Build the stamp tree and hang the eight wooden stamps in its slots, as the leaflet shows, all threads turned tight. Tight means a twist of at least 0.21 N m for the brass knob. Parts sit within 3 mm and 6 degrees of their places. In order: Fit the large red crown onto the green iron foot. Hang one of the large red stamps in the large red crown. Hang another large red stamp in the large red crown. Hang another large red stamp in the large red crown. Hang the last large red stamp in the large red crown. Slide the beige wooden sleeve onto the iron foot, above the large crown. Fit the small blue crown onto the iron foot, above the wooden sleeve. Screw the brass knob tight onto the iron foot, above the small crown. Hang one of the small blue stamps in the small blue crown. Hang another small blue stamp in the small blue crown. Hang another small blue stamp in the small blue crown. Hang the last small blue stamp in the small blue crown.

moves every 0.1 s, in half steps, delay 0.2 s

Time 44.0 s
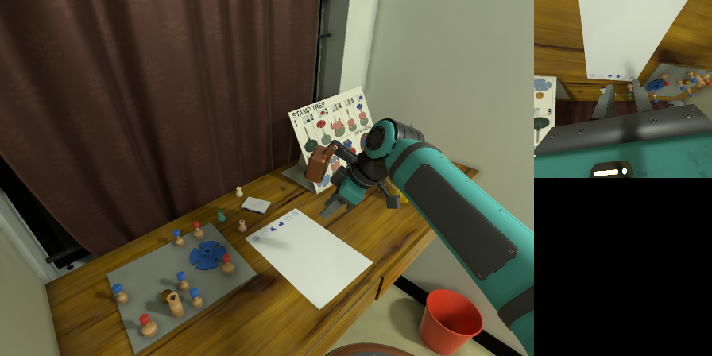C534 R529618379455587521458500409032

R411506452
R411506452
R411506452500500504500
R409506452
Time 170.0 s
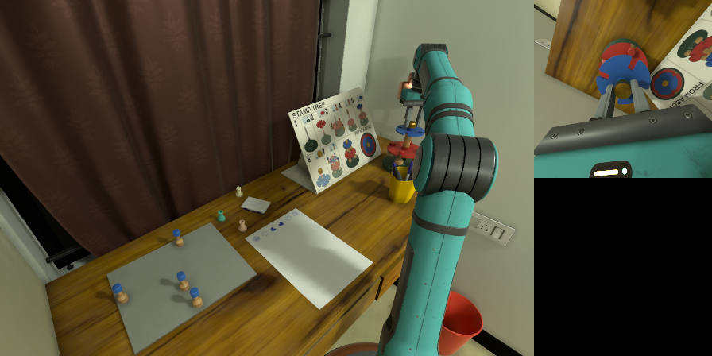C534 R629612488500600500400500506028

hold
hold
hold
R500498498500502500514
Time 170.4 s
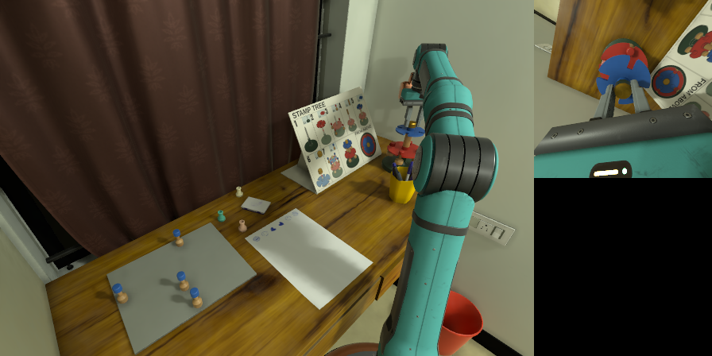C534 R629612488500600500401500511028

hold
hold
R502496496
R502494496
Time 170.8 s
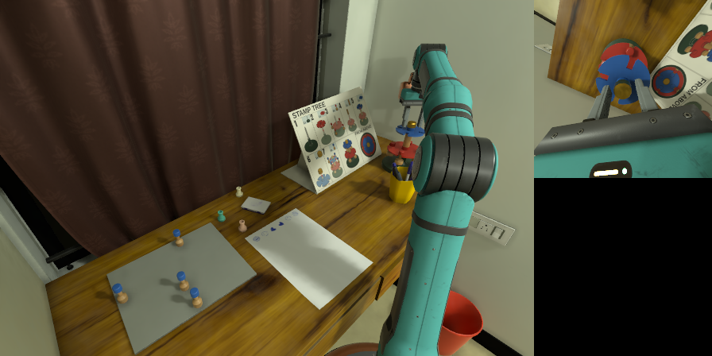C534 R628612488500600499401500512042

R502484496
R500472496
R489460489502498500500
R476456476502496500500
R450458454504492500500
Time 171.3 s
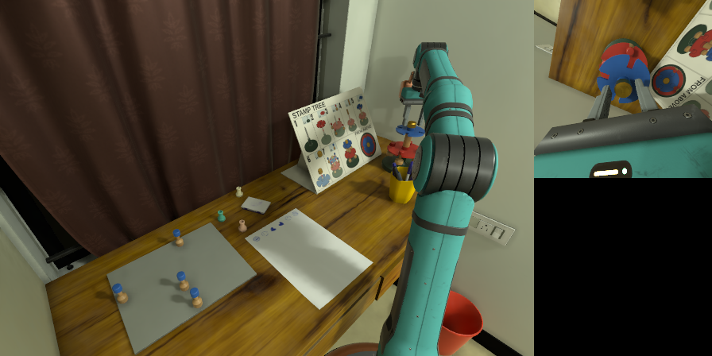C534 R628610488500600500401500512042

R426468434506486499500
R404480416508482501500
R393490407508480501500
R389498401508478501500
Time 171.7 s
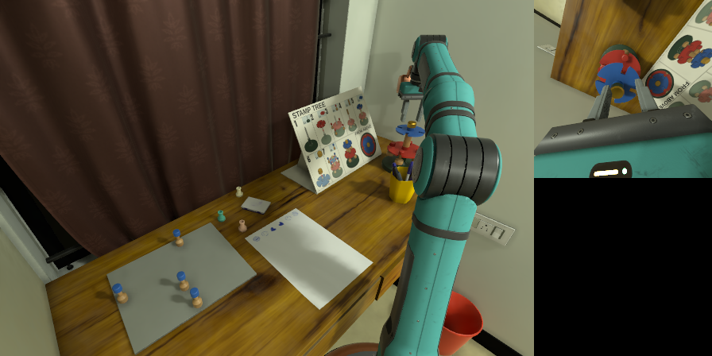C534 R622605482500600501400500508042

R387504399508478501500
R385506400510478501500
R385508398510478501500
R385510400508478501500
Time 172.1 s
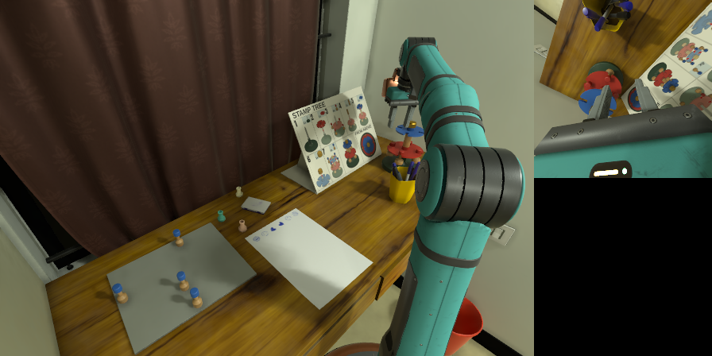C534 R605604468500600506400500497042

R385512400508480501500
R383512400508480503500
R383514400508480503500
R383514398508478503500
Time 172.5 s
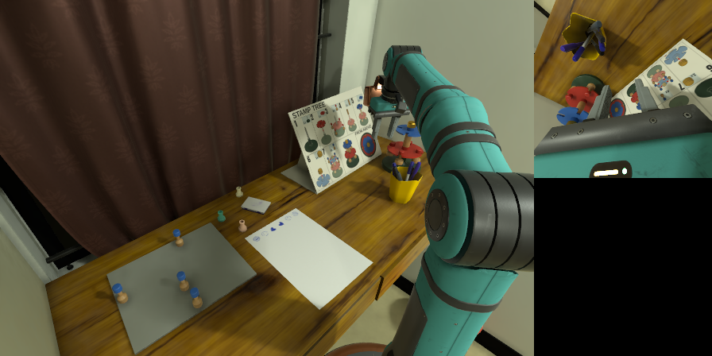C534 R587606453499599510401501485042

R385514400508478503500
R385514400508478503500
R385516400508478505490
R383516400508480505500
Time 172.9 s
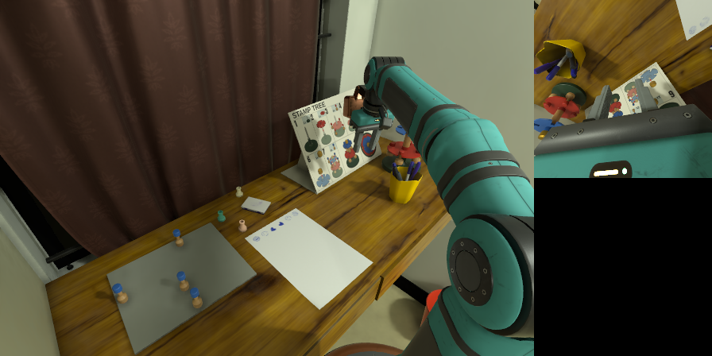C534 R568609438497599515403501474042

R383516400508480505500
R383516400508480505500
R385518400508478505500
R385518402507478505500
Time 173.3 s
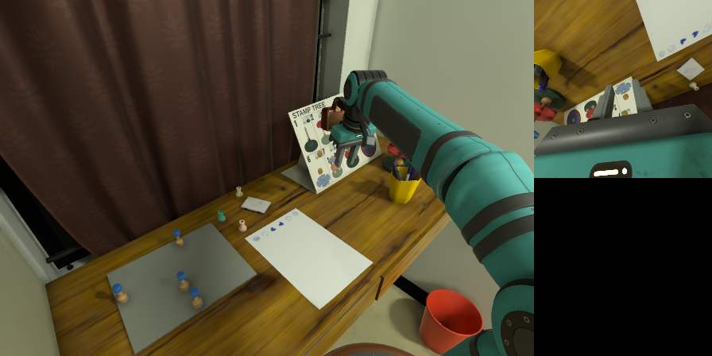C534 R547612421493598519408501462032

R385518402507480505500
R383518402507480507500
R383518402507480507500
R383518400507478507500
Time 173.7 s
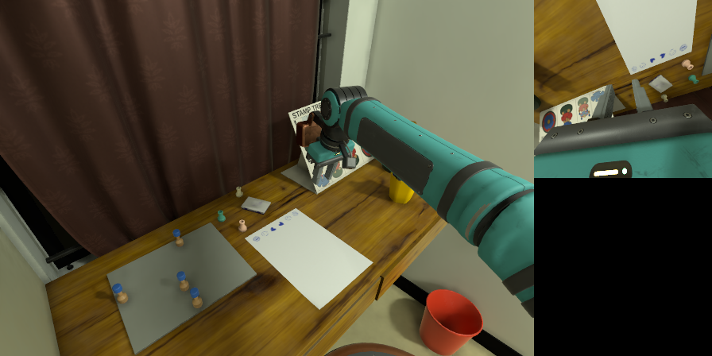C534 R529615405489597523413501452032

R383518402507478507500
R383518402507478507500
R383518402507480507500
R383518402507480507500
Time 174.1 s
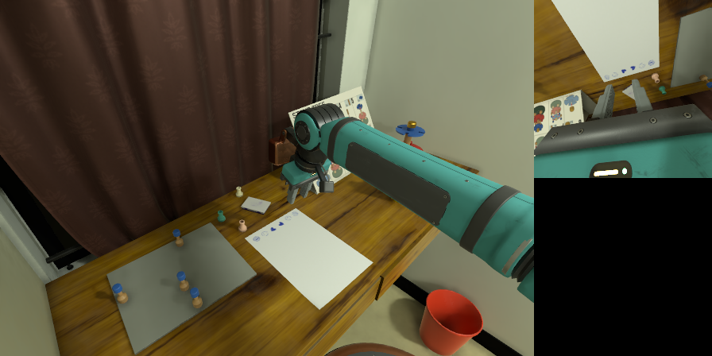C534 R510618390483595525419501442032

R383518402507480509500
R383520402505480510500
R381522400505478510500
R381522400505478508500
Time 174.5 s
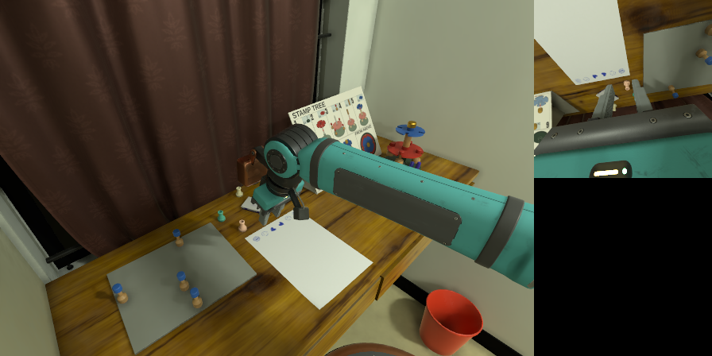C534 R494621377478594527424501435032

R381524400505478508500
R381526402505480508500
R381530404505480510500
R390538413503482508500
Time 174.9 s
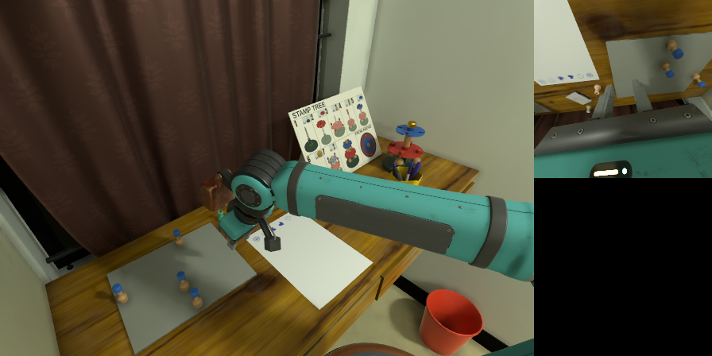C534 R476625362472592527432501426032

R403542424503484508500
R427542446501488506500
R453538466500492504500
R475524484
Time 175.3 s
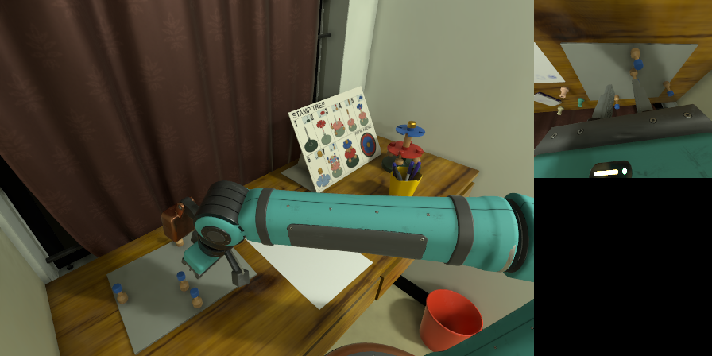C534 R457632347465590526441501419032

R489512493
hold
hold
hold
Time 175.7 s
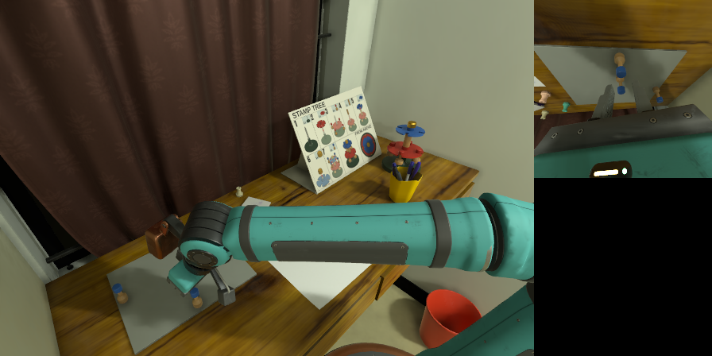C534 R452636344464590526443500418032

hold
hold
R502498502
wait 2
R502500500
hold
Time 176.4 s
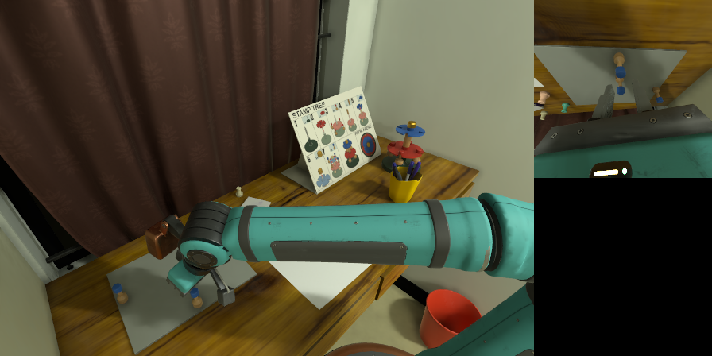C534 R452636345464590525443500418032

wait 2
R502506498
R502516498
R502528500
R500534500
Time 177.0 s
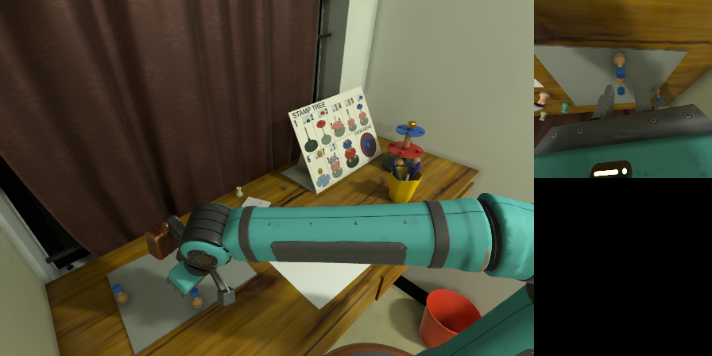C534 R452637344464590525443500418032

R498530500
R498524500
R500514500
hold
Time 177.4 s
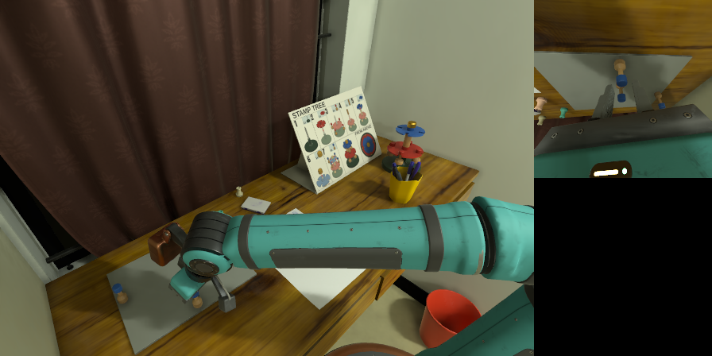C534 R452642345464590526443500418032

hold
hold
R502498500500498500468
hold
hold
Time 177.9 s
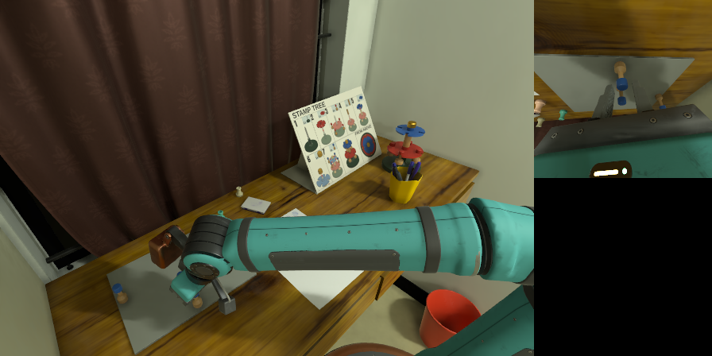C534 R452643345464590525443500418032

hold
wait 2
R502486500
R504474502
R515460513
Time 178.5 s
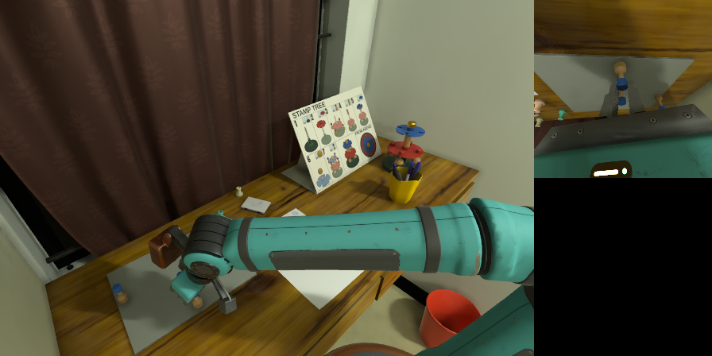C534 R452643345463590525443500418017

R531454527500502500500
R555452551
R575454572
R592460588502502500500
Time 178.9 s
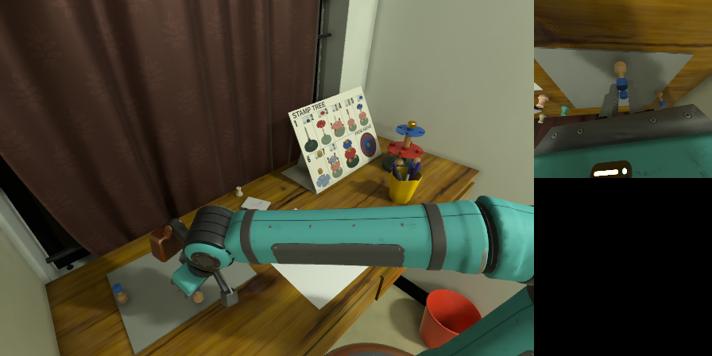C534 R453639347464590525443500418017

R599468598
R603474603502504500500
R606478605
R608478605
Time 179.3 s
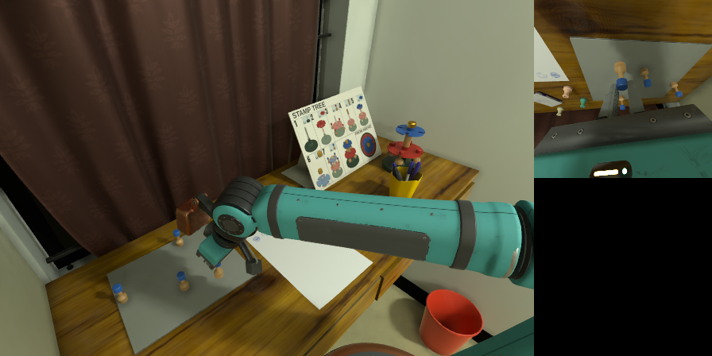C534 R466632359463590525443500418017

R608480605
R608480605502504500500
R608480605
R608482605
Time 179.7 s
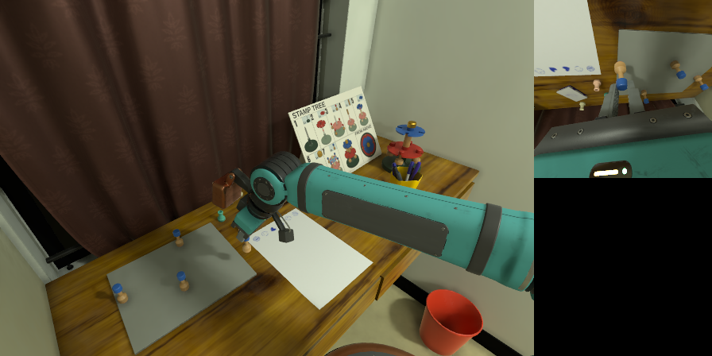C534 R484629377463589525442499419017

R608482607
R608484607502504498500
R608484607
R608484607
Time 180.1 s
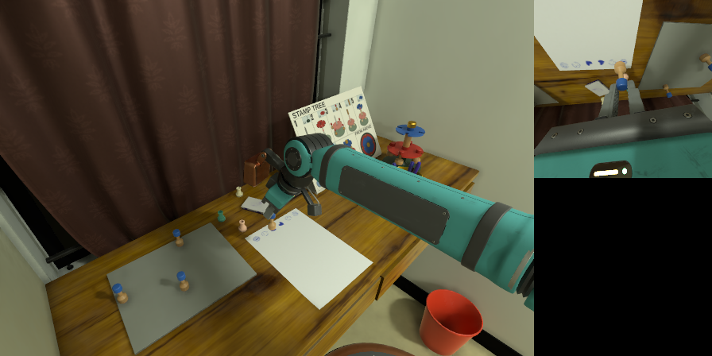C534 R499626392463589526441499419017

R610484607
R610484607500502498500
R610484607500504498500
R610484607
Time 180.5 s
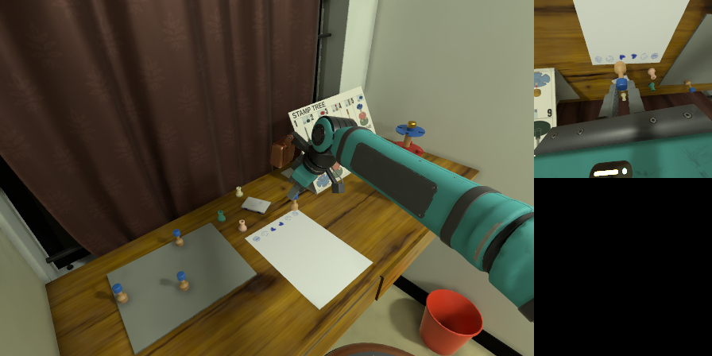C534 R515624408464589527440500420017

R608484607
R608484607
R608484605
R610484605500504500500
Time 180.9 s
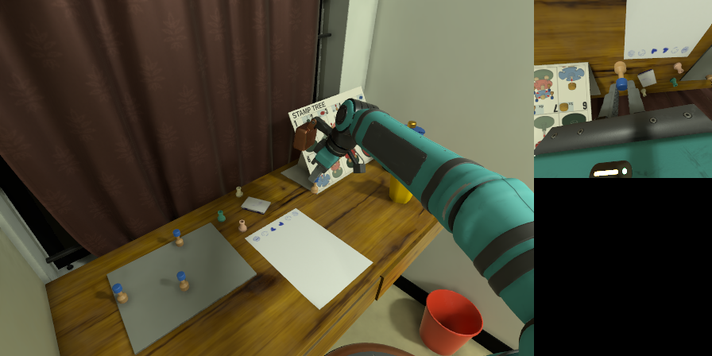C534 R532621425464589527439500421017

R608484605
R610486605
R608486605502502498500
R608486605502502498500
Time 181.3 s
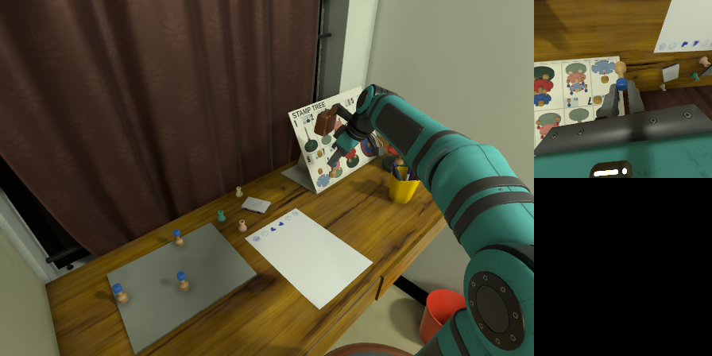C534 R549619441464589527438499422017

R607484603
R607484603500504498500
R607484601
R607484601
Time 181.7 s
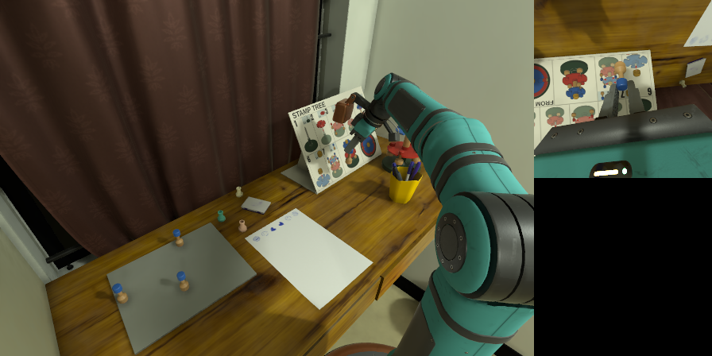C534 R568616460465589528437500422017

R607484601502502500500
R607484601
R609486601502502500500
R609486599500504500500
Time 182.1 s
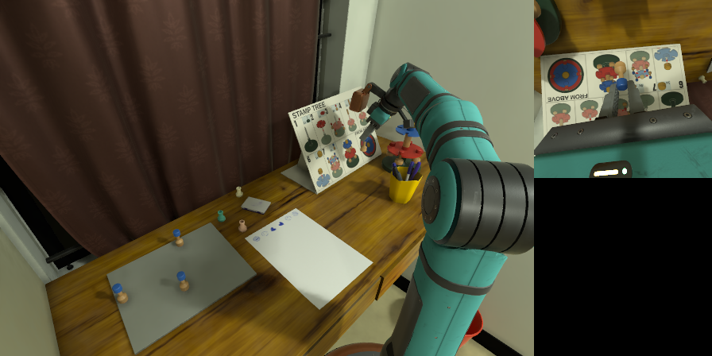C534 R583614474466590528436500423017

R611488595
R606490583
R598494568
R580498543
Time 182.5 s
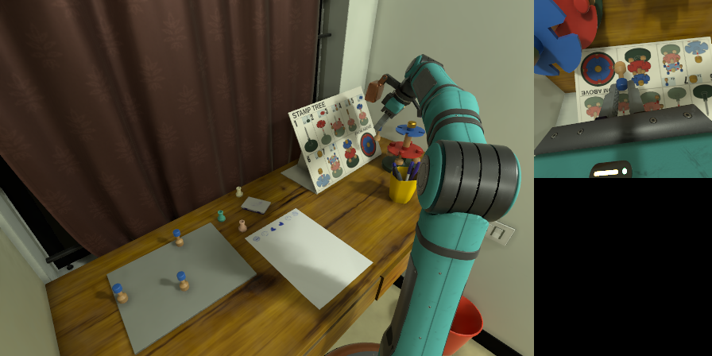C534 R602612492466590529435499424017

R558502521
R535502505
hold
hold
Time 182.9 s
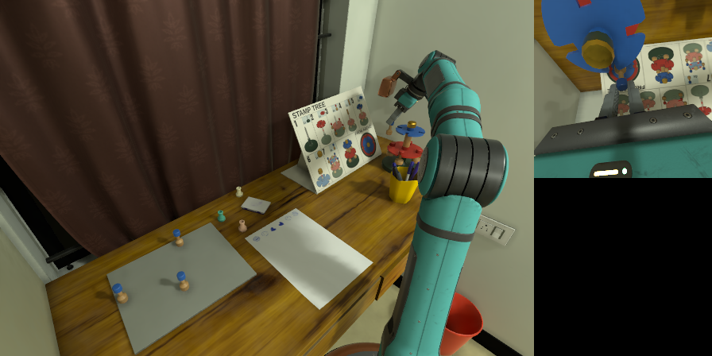C534 R614613499466590529435499424017

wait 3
R500496496
R497496494
hold
hold
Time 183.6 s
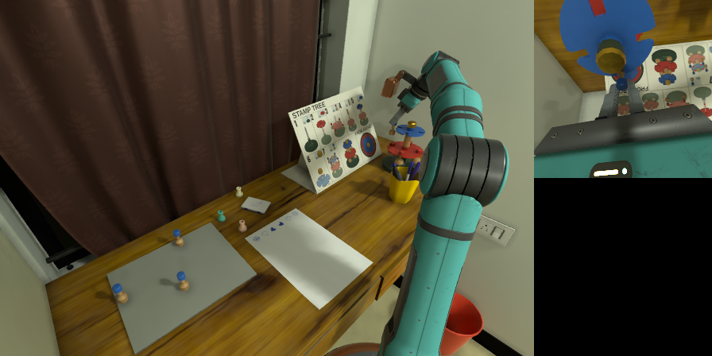C534 R616613499466590529435500424017

R500496496
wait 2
R505496493
R511496489
R517498482
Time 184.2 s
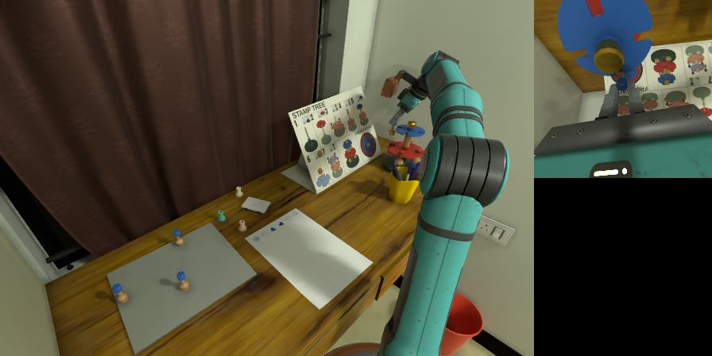C534 R615613499466590529435500424017

R520498480
R522498478
R522498480
R519502482
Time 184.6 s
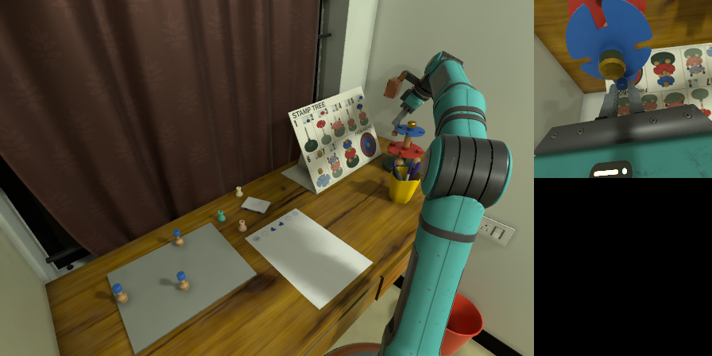C534 R618613497466590529435500424017

R513504487
R507504491
hold
R502500496
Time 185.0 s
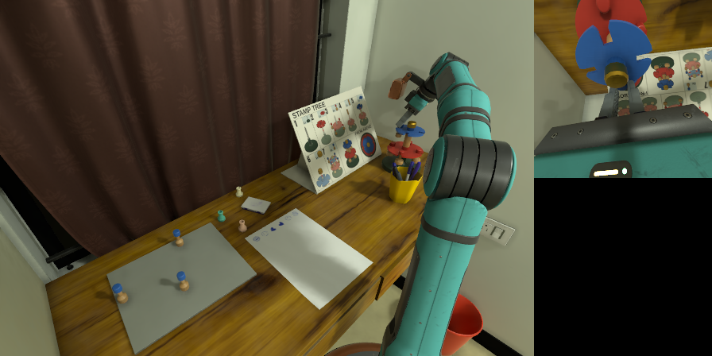C534 R620613495466590529435500424017

hold
hold
R500496496500500498515
hold
hold
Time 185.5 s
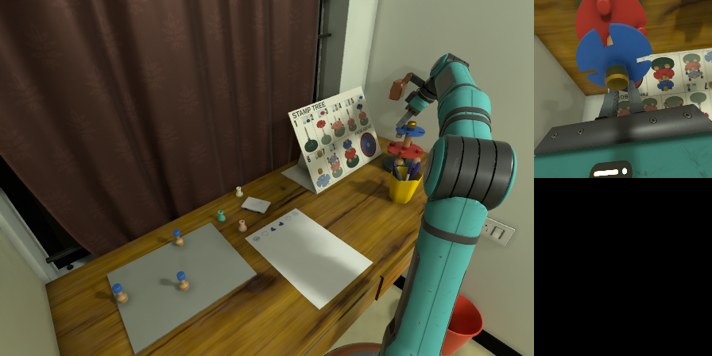C534 R621614494466590529435500424017

hold
R502492498
R503482494
R497470486
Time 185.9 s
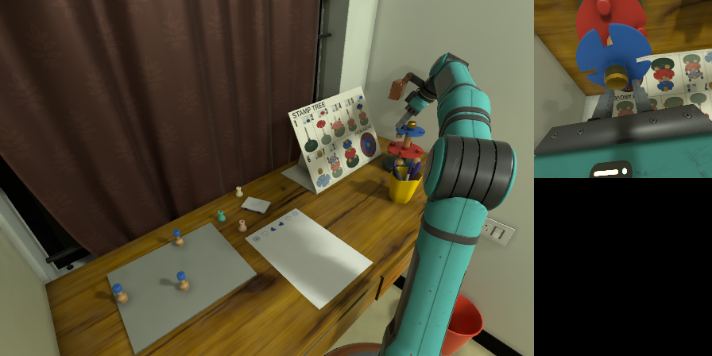C534 R621614494467590529435500424032

R484464475
R460464461502500502500
R433470444502498502500
R408478430
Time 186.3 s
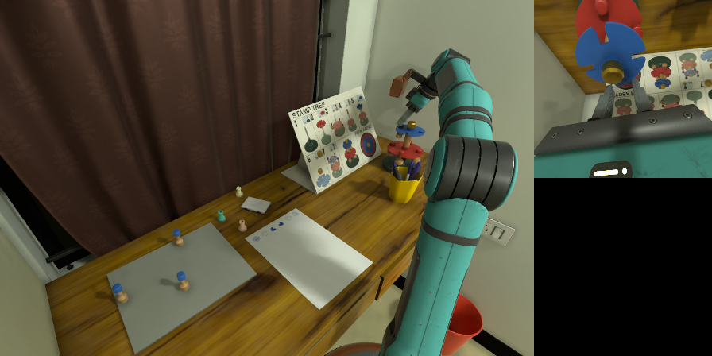C534 R619609492467590529435500424032

R391488419
R382496416500496502500
R378500414500496502500
R378504414
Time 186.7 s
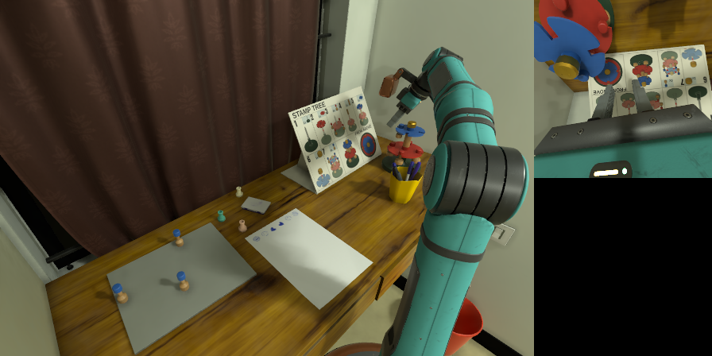C534 R605607482466589529435500424032

R376504412502496502500
R376506412
R378506412502496502500
R378508412
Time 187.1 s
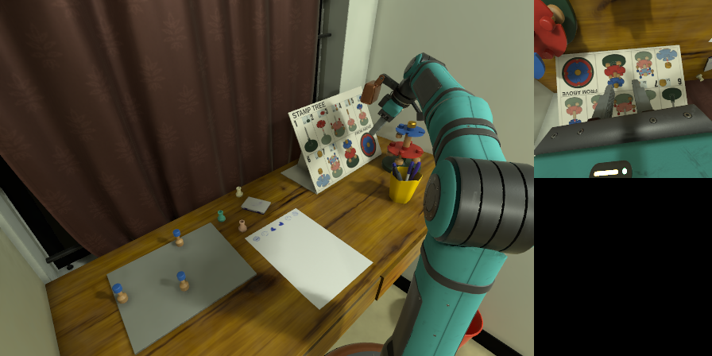C534 R586608469465589529437500423032

R378508412500496502500
R378510412
R380510412500496502500
R380510412
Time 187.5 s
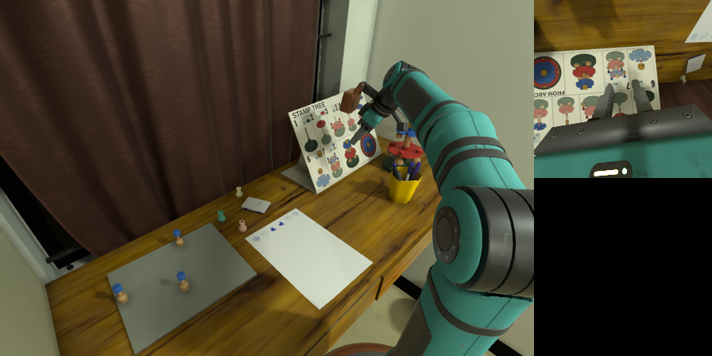C534 R566610456464589529438501422032

R380510412502496502500
R378510410
R378510410500496504500
R378510410500496504500
